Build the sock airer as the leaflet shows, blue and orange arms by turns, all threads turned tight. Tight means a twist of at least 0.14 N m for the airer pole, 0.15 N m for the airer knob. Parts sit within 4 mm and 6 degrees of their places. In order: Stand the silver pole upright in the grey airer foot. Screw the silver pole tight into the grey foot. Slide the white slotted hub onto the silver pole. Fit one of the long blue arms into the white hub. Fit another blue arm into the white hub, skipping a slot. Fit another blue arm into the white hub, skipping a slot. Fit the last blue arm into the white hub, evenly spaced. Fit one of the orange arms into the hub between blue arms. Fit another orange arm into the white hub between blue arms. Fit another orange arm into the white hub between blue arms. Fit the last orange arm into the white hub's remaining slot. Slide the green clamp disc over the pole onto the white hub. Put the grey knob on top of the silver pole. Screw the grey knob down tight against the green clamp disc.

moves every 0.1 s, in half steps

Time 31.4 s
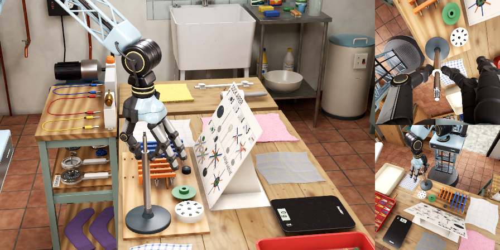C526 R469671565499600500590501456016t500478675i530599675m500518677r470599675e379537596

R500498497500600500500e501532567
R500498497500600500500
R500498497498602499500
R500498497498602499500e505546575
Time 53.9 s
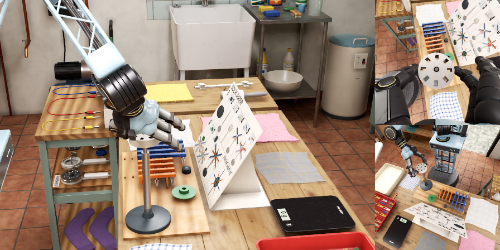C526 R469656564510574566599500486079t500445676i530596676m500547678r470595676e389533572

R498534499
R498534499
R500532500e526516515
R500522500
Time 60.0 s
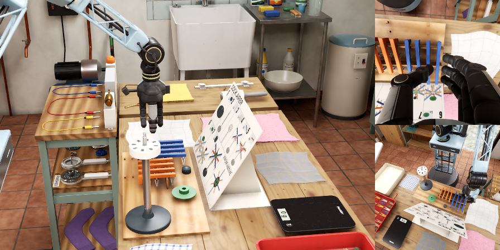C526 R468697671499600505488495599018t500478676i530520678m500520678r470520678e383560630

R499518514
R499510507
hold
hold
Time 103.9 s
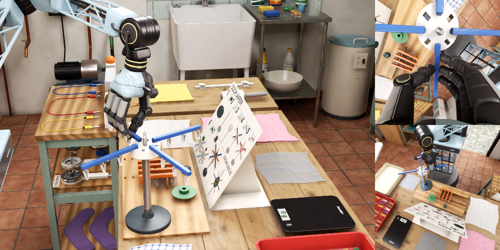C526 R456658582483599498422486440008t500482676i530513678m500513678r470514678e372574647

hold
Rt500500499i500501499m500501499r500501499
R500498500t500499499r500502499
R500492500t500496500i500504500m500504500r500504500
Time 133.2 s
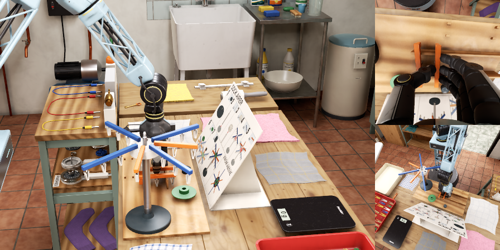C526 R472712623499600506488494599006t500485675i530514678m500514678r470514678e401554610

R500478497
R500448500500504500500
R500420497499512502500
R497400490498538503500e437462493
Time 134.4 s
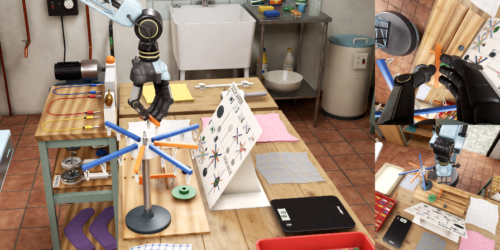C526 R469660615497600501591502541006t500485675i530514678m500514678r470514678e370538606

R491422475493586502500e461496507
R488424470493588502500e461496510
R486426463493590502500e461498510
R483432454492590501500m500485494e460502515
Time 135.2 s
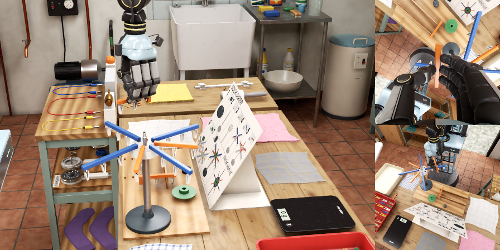C526 R460638592495600496561500421006t500485675i530514678m500514678r470514678e353539612

R465522406490592500500
R464532400490590497500e507548569
R463538402490582497500
R466538414492566497500
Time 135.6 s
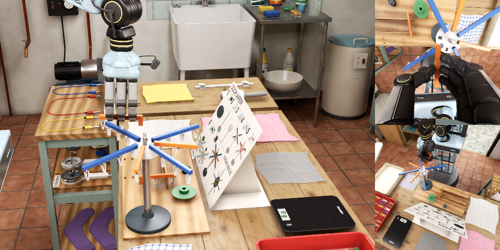C526 R452644572494600494503494400006t500485675i530514678m500514678r470514678e354547624

R481532444494538498500
R491522475
R497512495
hold
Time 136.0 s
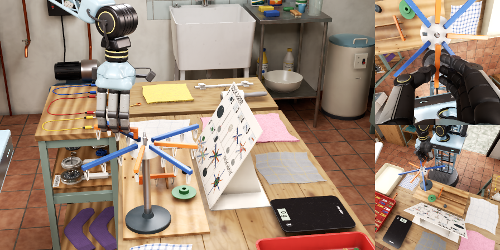C526 R450649566494600493492492401006t500485675i530514678m500514678r470514678e357550627

hold
hold
R499502502
R499504502498500499500t500521490m500484493r500488496
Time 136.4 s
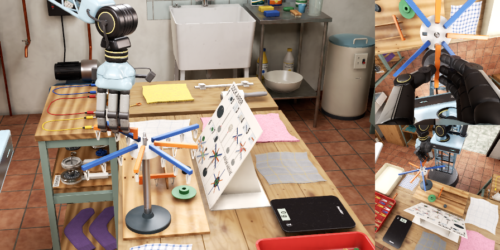C526 R449649566494600493492492401006t500485675i530514678m500514678r470514678e357550628

R495508503498502496500
R492510504497502495500
R490512503495502493500
R490514503495502493500
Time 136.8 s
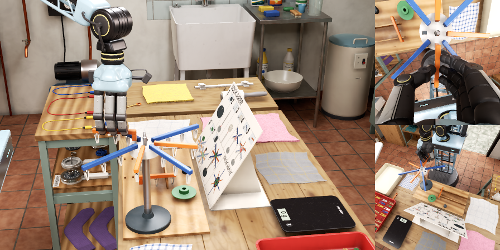C526 R448651567497599490490490401006t500485675i530514678m500514678r470514678e354552630

R495514503
R496514502
R500514500
R500512500
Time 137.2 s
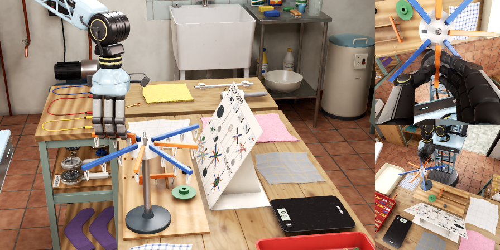C526 R447654568498599489490489401006t500485675i530514678m500514678r470514678e352553632

R501510498
R501510498
R500508500
hold
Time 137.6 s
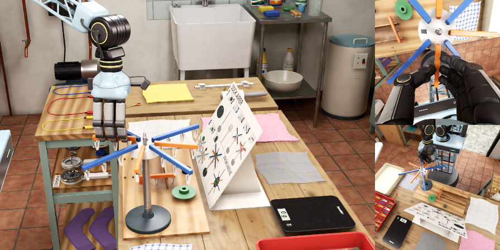C526 R447656568498599489490489401006t500485675i530514678m500514678r470514678e353554632

R500502500
hold
hold
hold
R498508499
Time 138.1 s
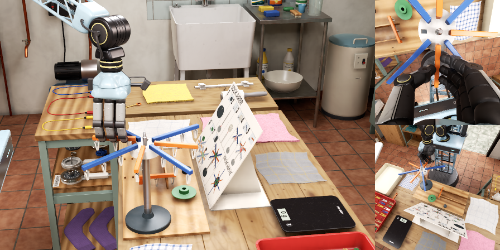C526 R447657568498599489490489401006t500485675i530514678m500514678r470514678e353554632

R498516499
R500518500
R500516500
R501510498
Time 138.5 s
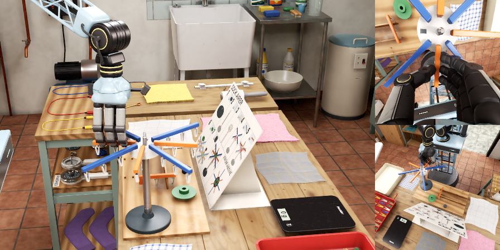C526 R447660568499599489490489401005t500485675i530513678m500514678r470514678e355554632

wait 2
R500502500i500489496m500483493
Rt500516493i500492497m500487494r500491496
Rt500505498i500497499m500496498r500497499
Rt500499500i500501500m500501500r500501500
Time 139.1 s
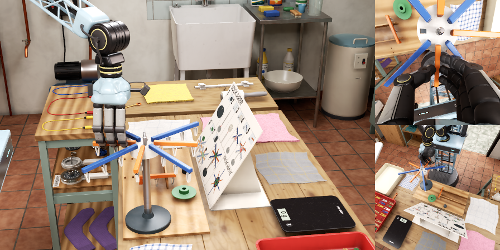C526 R447660568499599489490489401006t500484675i530514678m500514678r470514678e354554633

hold
Ri500501500m500501500r500501500
Rt500499500r500501500
Rt500497500i500503500m500503500r500503500
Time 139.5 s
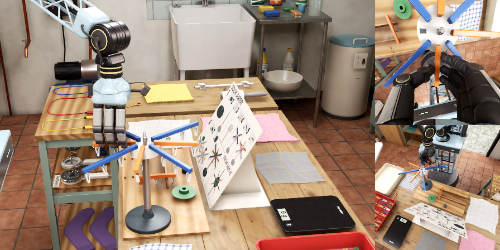C526 R447660568499599489490489401010t500482676i530516678m500516678r470516679e355554632

R501494498t500495500i500504500m500504500r500504500
R500484500
R501466506t500498500
R502456517502492501500
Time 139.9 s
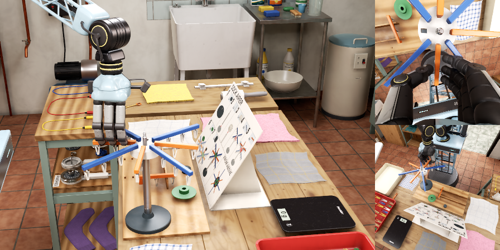C526 R447657568499599489490489401018t500478676i530519678m500519678r470520679e353554632

R510466549502464504500
R516482576504434508500r500500499
R516492589505416509500
R516498584507412508500t500499500
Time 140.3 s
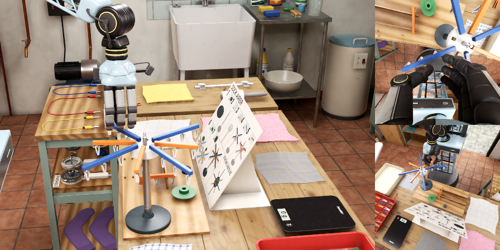C526 R450652582498600491532492406018t500478676i530519678m500520678r470520678e348546624

R515502575505412507500i500501500e498456438
R517508569506412505500e510462439
R518516565506412505500e523466442
R519522556506414505500e534474448
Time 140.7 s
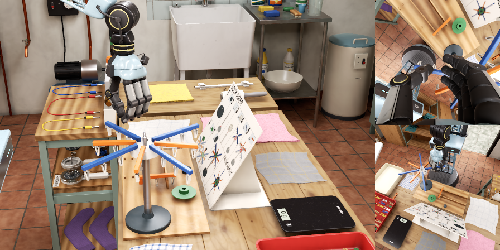C526 R454654597499600493584498445019t500477676i530520678m500520678r470520678e349538612

R522532550506414505500e543482458
R522542543508412503500e548490469
R524548534508412503500e551494477
R523552529506414502500e554500484
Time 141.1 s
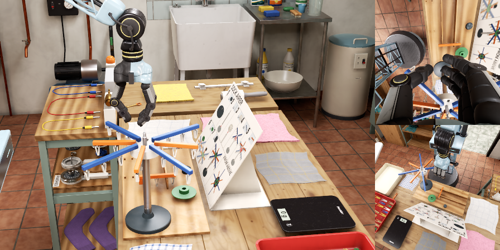C526 R459662607498600497600502508019t500477676i530520678m500520678r470520678e359536605

R524556521507416501500e553504488
R523558516507416501500e552508492
R523558510506418499500e553510494
R523560510506420499500e556512493
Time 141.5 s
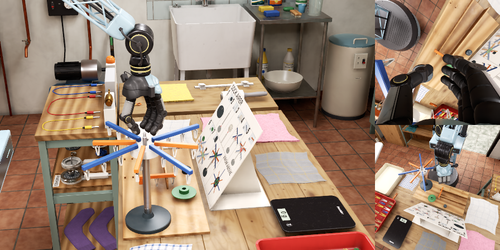C526 R464674611498600500576501565019t500477676i530520678m500520678r470520678e371538604

R522562507507422498500e556514493
R523562503507422498500e559516493
R523566500505424497500e562518493
R524572501505424497500e567524492
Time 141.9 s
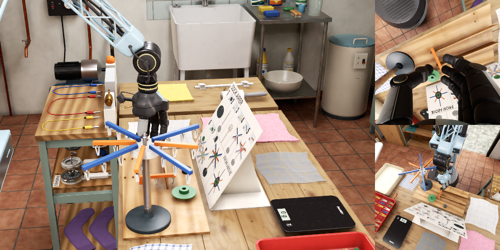C526 R469687613499600503527498596019t500477676i530520678m500520678r470520678e384542603

R523570500505432497500e565526492
R518554499504452498500
R511534499504470498500
hold
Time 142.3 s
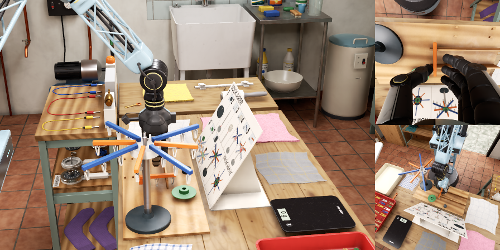C526 R473699613499600505489495599019t500477676i530520678m500520678r470520678e395547602

R500502500
hold
hold
R500508497
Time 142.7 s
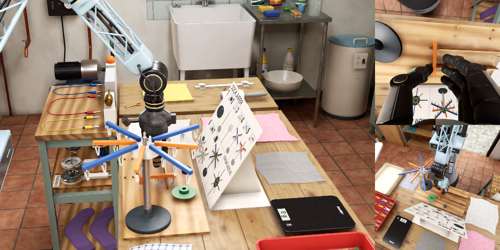C526 R473699613499600506488494599019t500477676i530520678m500520678r470520678e396547602

R501520496498498499500
R502536497
R502546497
R501546496
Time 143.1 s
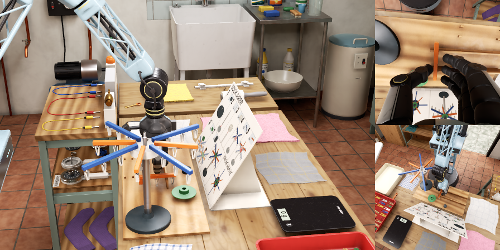C526 R474706613499600505487495599019t500477676i530520678m500520678r470520678e400550603

R500536497e520520513
R499524502
R500516503
R501510498
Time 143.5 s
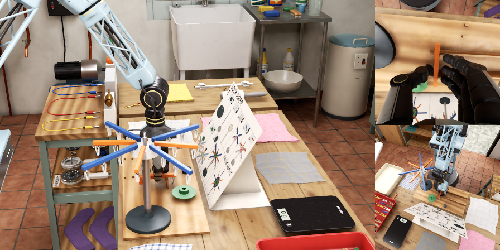C526 R474712613499600505487495599019t500477676i530520678m500520678r470520678e403553605

R500506497
hold
Rr500500501
hold
hold
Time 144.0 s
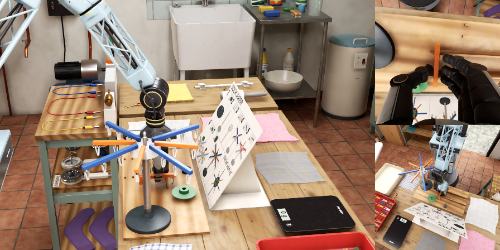C526 R474712613499600505487495599019t500477676i530520678m500520678r470520678e403553605

Rt500503500i500498501m500496500r500498501
Rt500505500i500496500m500494499r500496500
Rm500494500r500495500
Rt500505500i500495500m500495500r500495500
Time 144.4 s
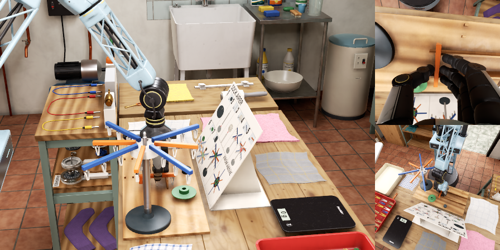C526 R474712613499600506487494599010t500481676i530519678m500515678r470518678e403553605

Rt500505500m500495500r500495500
Rt500499500i500496500m500500499r500495500
Rt500499500i500495500m500500499r500495500
Ri500495500r500495500
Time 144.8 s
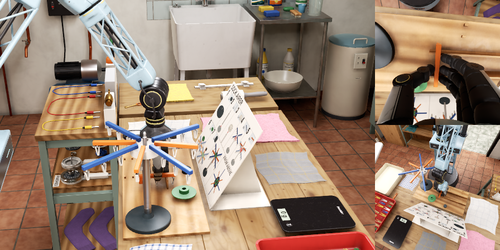C526 R474712613500600506487494599010t500481676i530515678m500515678r470514678e403553605

Ri500495500r500495500
Ri500494500r500494500
Rt500505498i500497499m500498500r500497499
Rt500515494i500494497m500494498r500493497
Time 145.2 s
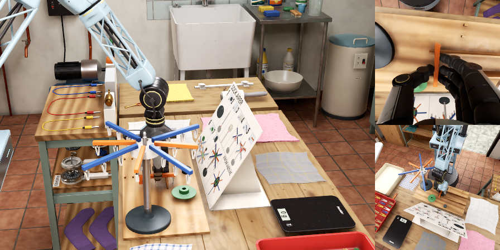C526 R474712613500600506487494599010t500481676i530513679m500514678r470513679e403553605

Rt500523490i500490495m500490496r500489495
Rt500524489i500488495m500489496r500487495
R501500496t500522490i500487495r500486495
R501488496m500488495r500486494
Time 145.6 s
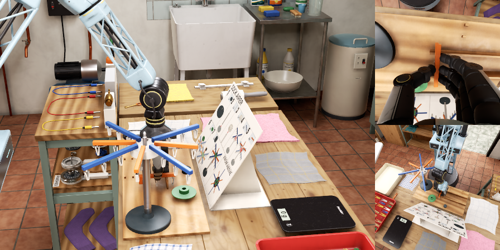C526 R474712613499600505487495599006t500484675i530513678m500513678r470513678e403553605

R500464497
R498436499500498500500
R499410494500484500500
R498394483497462500500e448450456
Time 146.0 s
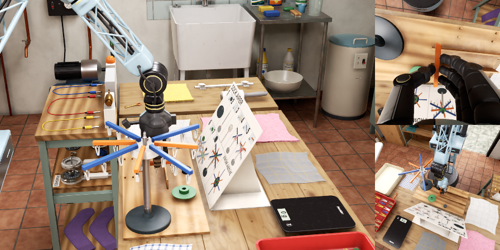C526 R474697611499600505479495598006t500484675i530513678m500513677r470512678e396546600

R497382475497442500500e446448442
R497378472500426500500e450450430
R498378468502416501500e454454426
R498378468500412503500
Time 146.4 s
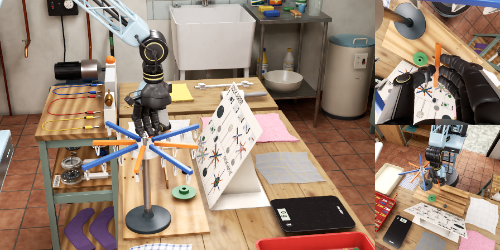C526 R473671605497600504430495572006t500484675i530513678m500513677r470512678e385535586

R496380463499412502500
R496384456502416501500
R491406440502426501500
R491444421500438503500
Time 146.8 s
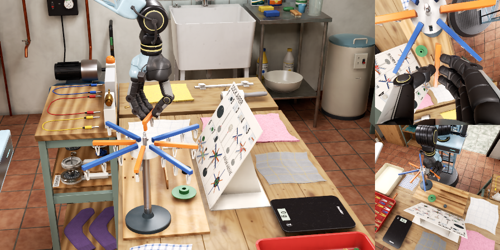C526 R471649594495600502403495522006t500484675i530513678m500513677r470512678e376528571

R492482430500458503500
R497506459
R498512486
R498508496
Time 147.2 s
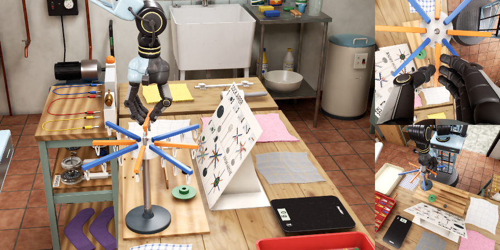C526 R470650586494600502401494509006t500484675i530513678m500513677r470512678e374527567

hold
hold
hold
R502502501499498502500
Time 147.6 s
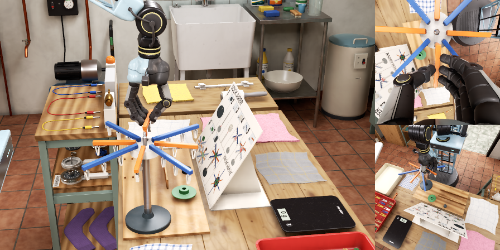C526 R470650586494600502401494509006t500484675i530513678m500513677r470512678e374527567

R503504502498498503500
R503508502496498505500
R503512502497498508500
R503512502
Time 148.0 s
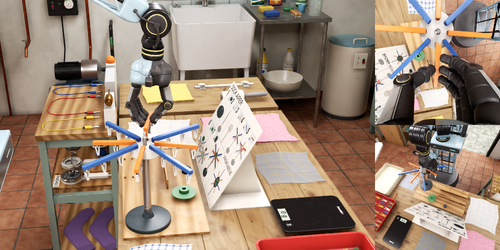C526 R471652587490599499401490508006t500484675i530513678m500513677r470512678e377528569

R502512501499500502500e509504515
R498512499
R500512500
R501512498
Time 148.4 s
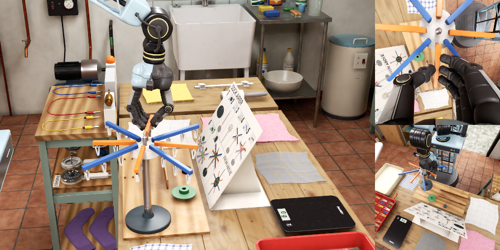C526 R471655587489599499401490508006t500484675i530513678m500513677r470512678e379529571

R501510498
R500506500
R500504500
hold
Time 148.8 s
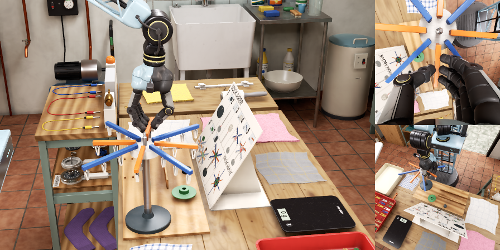C526 R471656587489599499401490508006t500484675i530513678m500513677r470512678e380529572

hold
R500500500
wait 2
R500506500
R500512500
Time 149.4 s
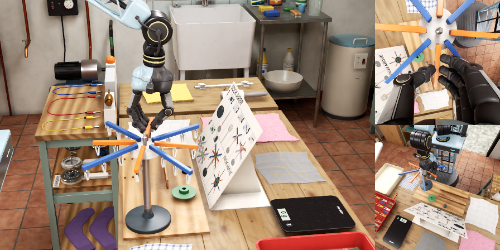C526 R471657587489599499401490508006t500484675i530513678m500513677r470512678e380530572

R501516498
R501514498
R500510500
hold
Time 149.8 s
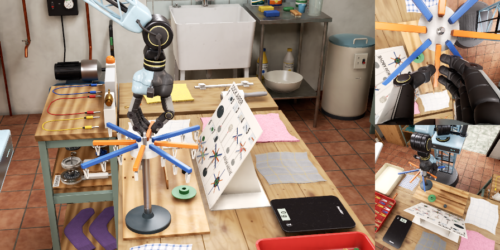C526 R471659587490599499401490508006t500484675i530513678m500513677r470512678e381530572

hold
hold
Rt500511496i500493498m500494498r500493498
Rt500501500i500499500m500499500r500499500
Rt500499500i500501500m500501500r500501500
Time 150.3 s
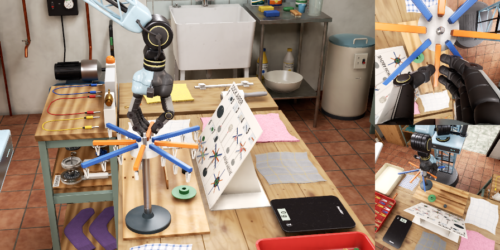C526 R471659587490599499401490508008t500482676i530514678m500514678r470513679e381530572

hold
Rt500500499i500501499m500501499r500501499
R500498500t500499500i500501500m500501500
R500492500t500496500i500505500m500504500r500504500
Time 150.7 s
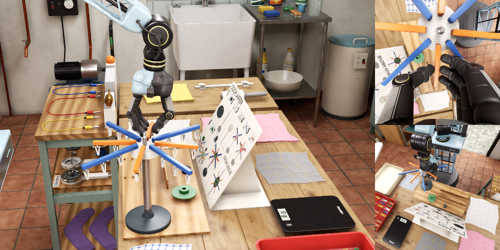C526 R471659587489599499401490508011t500481676i530515678m500515678r470515678e381530572

R500484500m500505500r500504500
R500470500m500504500
R500462500t500499500r500503500
R500466500
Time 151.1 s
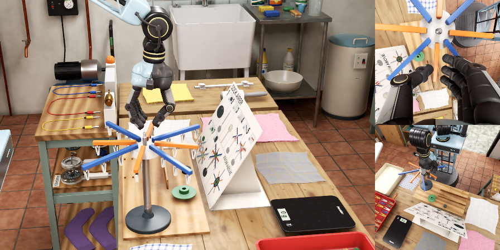C526 R471653587490599499401490508018t500478676i530520678m500519678r470519678e379529571

R500478500
R500490500
R500496500
hold
hold
